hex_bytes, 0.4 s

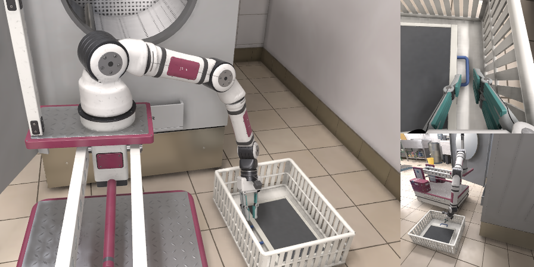R 243 1089 1171, 8 88 -47, -95 -7 -31, 25. Camera 1182, 2 53 85, 100 -5 0

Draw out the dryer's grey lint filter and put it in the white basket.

85E8173438147FE7FFA6A
